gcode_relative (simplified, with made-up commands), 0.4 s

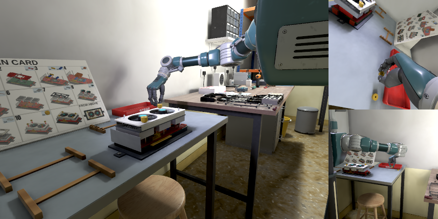R 560 -362 47, -1 0 -100, 29 96 0, 10, tips 15 34 124, 24 58 126, 6 60 125, -9 40 60, -21 40 54. Base. Camera 99 415 213, 47 -86 -22, -88 -47 -3

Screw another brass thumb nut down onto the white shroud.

G91 G1 X-58.9 Y65.5 Z26.2 A-0.1 B-0.3 C14.8 S0.0
M100 (ring) 0.1 1.0 -1.4
M100 (little) 0.0 0.5 -1.2
